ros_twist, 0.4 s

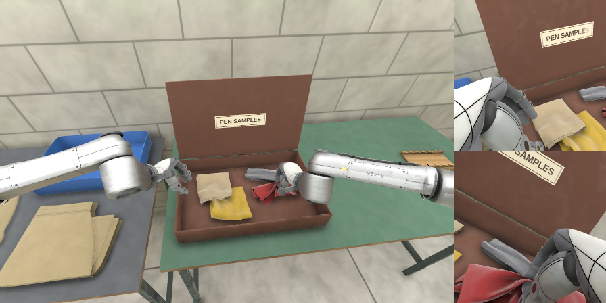R 590 -264 888, 24 12 -96, 97 -8 23, 0, tips 17 37 123, 20 53 123, 7 49 68, -11 46 60. L 540 74 994, 0 -44 -90, -100 0 0, 35, tips 14 -25 134, 25 -76 135, 7 -76 135, -11 -44 72. Base. Camera 135 -10 1511, 72 -9 -69, -12 -99 0

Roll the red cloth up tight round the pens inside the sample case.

right_twist: {linear: {x: -0.035, y: -0.006, z: -0.008}, angular: {x: -0.01, y: -0.02, z: 0.00}}
right_gripper: {position: 0.000}
right_thumb: {thumb_x: 0.000, thumb_y: 0.000, thumb_z: 0.000}
right_index: {index_x: 0.000, index_y: 0.000, index_z: 0.000}
right_middle: {middle_x: 0.000, middle_y: 0.000, middle_z: 0.000}
right_ring: {ring_x: 0.000, ring_y: 0.000, ring_z: 0.000}
left_twist: {linear: {x: 0.000, y: 0.000, z: 0.000}, angular: {x: 0.00, y: 0.00, z: 0.00}}
left_gripper: {position: 0.035}
left_thumb: {thumb_x: 0.000, thumb_y: 0.000, thumb_z: 0.000}
left_index: {index_x: 0.000, index_y: 0.000, index_z: 0.000}
left_middle: {middle_x: 0.000, middle_y: 0.000, middle_z: 0.000}
left_ring: {ring_x: 0.000, ring_y: 0.000, ring_z: 0.000}
cmd_vel: {linear: {x: 0.000, y: 0.000}, angular: {z: 0.000}}
